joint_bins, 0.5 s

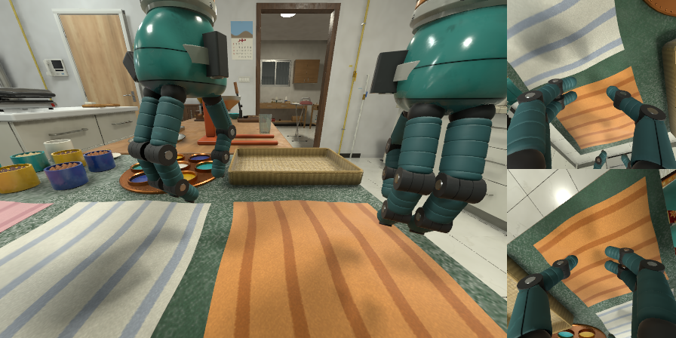R joints 116 71 -88 140 93 -76 -60, 342 -149 82, 1 -1 -100, -89 46 -1, 38, tips 0 -28 144, 12 27 146, -12 27 146. L joints 137 53 -105 125 -76 63 65, 375 61 95, 0 0 -100, 89 -46 0, 42, tips 0 30 145, 12 -29 147, -12 -29 147. Torso joints 395. Base. Head 0 22. Camera 190 0 178, 93 0 -38, 0 -100 0

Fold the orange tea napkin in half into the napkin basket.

115 129 122 131 110 133 65 91 128 128 128 128 128 128 128 128 128 126 89 123 125 114 110 229 90 128 128 128 128 128 128 128 128 128 128 128 128 128 128 128
